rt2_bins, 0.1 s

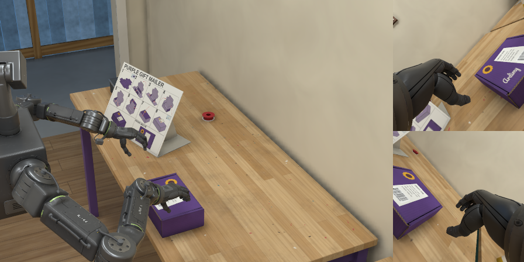R 508 -162 962, 35 12 -93, 88 30 37, 50, tips 12 8 104, 18 70 106, 3 71 105, -10 71 102, -23 72 92. L 505 199 962, 36 -11 -93, -88 28 -38, 50, tips 12 -8 105, 18 -70 106, 3 -71 105, -11 -71 102, -23 -73 92. Base. Camera -75 -1582 2118, 36 79 -50, 91 -42 0

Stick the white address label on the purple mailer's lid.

1 128 128 128 128 128 128 97 128 128 128 128 128 128 128 128 128 128 128 128 128 128 128 128 128 128 128 128 128 98 128 128 128 128 128 128 128 128 128 128 128 128 128 128 128 128 128 128
